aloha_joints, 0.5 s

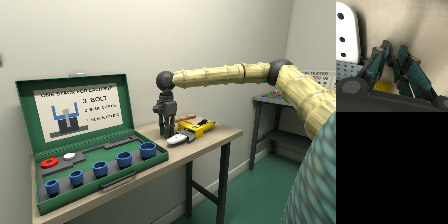R joints 124 64 60 112 -76 -86 -32, 667 -371 829, 1 0 -100, 97 -26 1, 19. Torso joints 406. Base. Camera 202 214 1142, 59 -76 -28, -79 -61 -2
[2.168, 1.116, 1.051, 1.949, -1.332, -1.498, -0.554, 0.17, 0.406, 0.000, 0.000, 0.000]

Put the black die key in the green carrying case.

[2.158, 1.118, 1.041, 1.954, -1.344, -1.479, -0.552, 0.17, 0.406, 0.000, 0.000, 0.000]
